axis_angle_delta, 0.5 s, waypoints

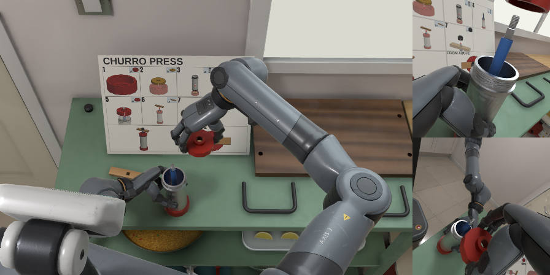R 530 7 261, 0 0 -100, -52 85 0, 62, tips 17 8 124, 27 87 125, 6 87 124, -14 42 56. L 471 53 76, 4 -78 -62, -100 -5 0, 48, tips 17 -14 124, 26 -76 125, 6 -80 125, -14 -43 56. Base. Camera -59 -193 1223, 52 17 -84, 31 -95 0

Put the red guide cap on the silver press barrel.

right position: -5.9 4.9 -0.6; rotation: -0.01 0.00 1.00 27.8; gripper: 4.8; thumb: 0.2 2.1 -0.2; index: -0.1 -1.1 0.0; middle: 0.0 -1.2 -0.2; ring: 0.0 0.0 0.0
left position: 0.0 0.0 0.0; rotation: -0.67 0.69 -0.26 0.1; gripper: 3.3; thumb: 0.3 -2.6 -0.5; index: 0.0 1.3 -0.2; middle: 0.0 1.4 -0.3; ring: 0.0 0.1 0.1
base: 0.0 0.0 0.0
